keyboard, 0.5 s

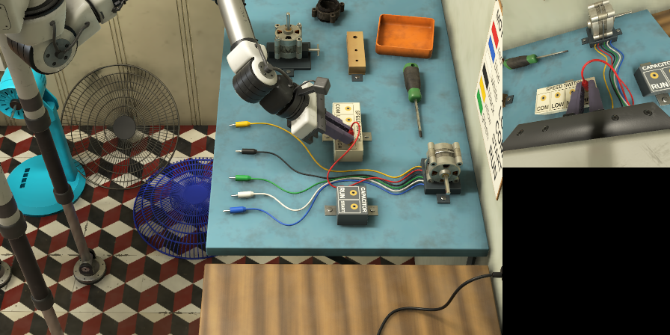R 140 1177 1138, 77 63 -2, -4 1 -100, 10. Camera 1238, -3 74 67, 100 4 0

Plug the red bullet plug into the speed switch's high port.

> f16 j1 x10
